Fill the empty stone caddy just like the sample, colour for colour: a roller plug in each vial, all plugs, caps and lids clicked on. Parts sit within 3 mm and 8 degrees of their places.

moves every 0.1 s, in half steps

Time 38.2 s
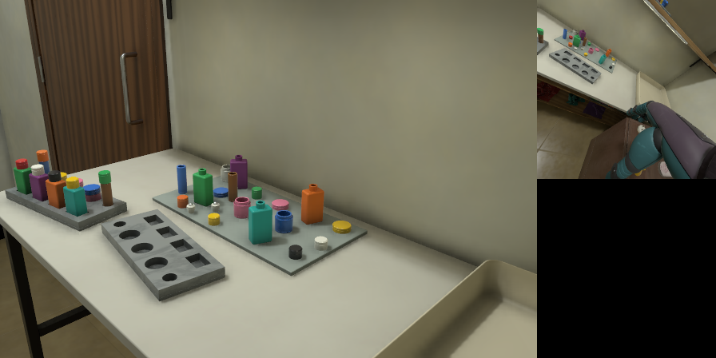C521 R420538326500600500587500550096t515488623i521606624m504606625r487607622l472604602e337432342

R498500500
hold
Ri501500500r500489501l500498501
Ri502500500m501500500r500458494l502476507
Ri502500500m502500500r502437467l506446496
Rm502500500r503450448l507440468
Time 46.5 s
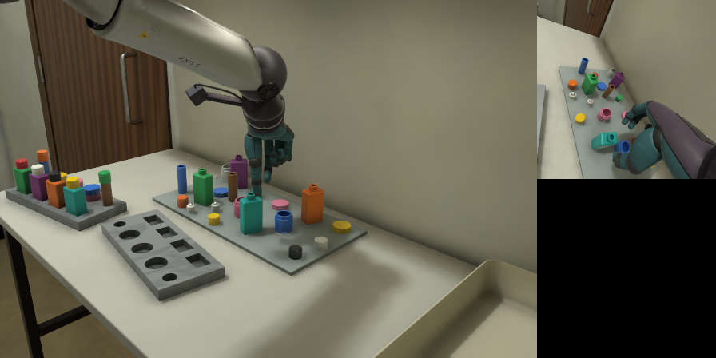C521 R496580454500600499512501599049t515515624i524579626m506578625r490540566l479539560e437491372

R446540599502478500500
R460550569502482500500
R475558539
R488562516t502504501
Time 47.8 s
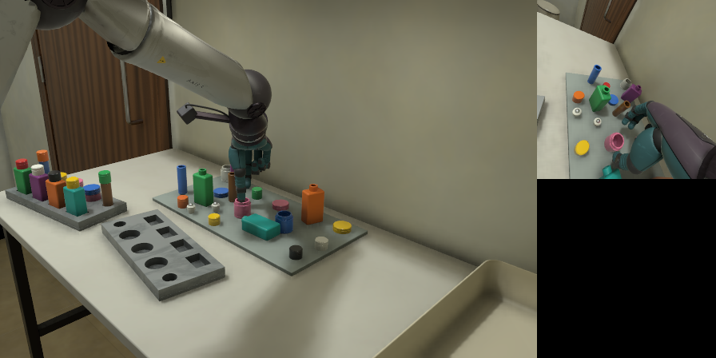C521 R488590469500600500500500600049t515514624i524579626m506578625r490540566l478539560e442497380

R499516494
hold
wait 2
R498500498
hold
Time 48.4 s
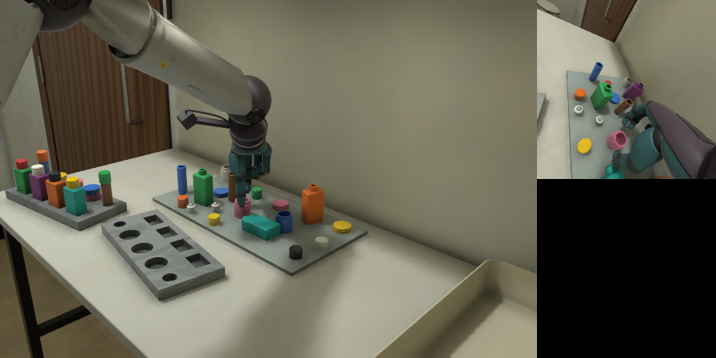C521 R488592468500600500500500600049t515514624i524579626m506578625r490540566l478539560e443497380

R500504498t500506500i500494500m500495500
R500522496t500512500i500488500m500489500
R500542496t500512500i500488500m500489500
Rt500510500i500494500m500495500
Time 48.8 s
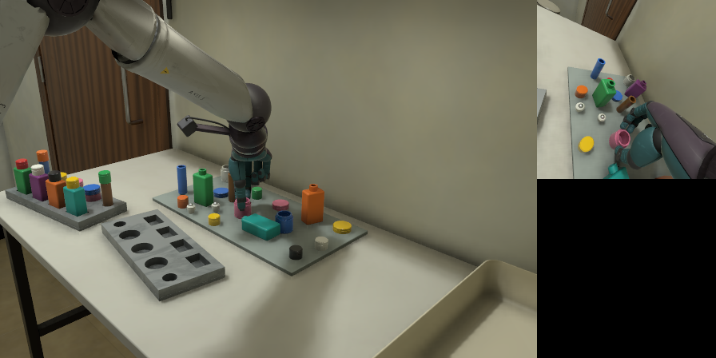C521 R488596468500600500500500600029t515524625i524568626m506568625r490540566l478539560e445498381

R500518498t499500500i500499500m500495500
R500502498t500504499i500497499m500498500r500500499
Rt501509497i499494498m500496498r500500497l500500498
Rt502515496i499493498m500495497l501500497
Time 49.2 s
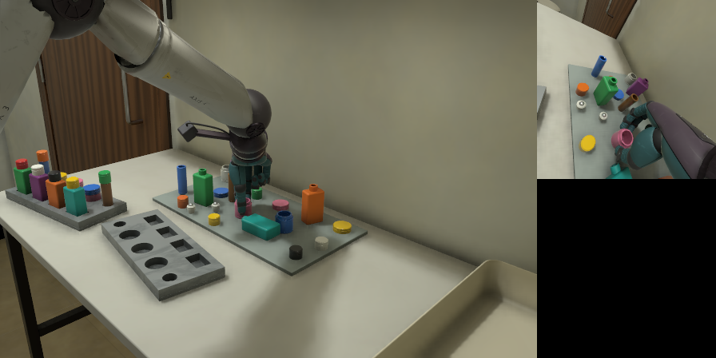C521 R488597468500600500500500600028t515525624i524567625m506568625r490540564l478539558e446499381

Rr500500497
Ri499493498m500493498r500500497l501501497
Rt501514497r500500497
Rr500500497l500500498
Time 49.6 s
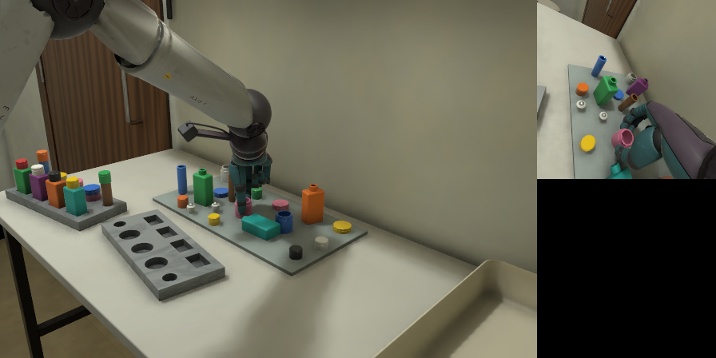C521 R488597468500600500500500600027t515525624i524566625m506568625r490540561l479540555e446499381

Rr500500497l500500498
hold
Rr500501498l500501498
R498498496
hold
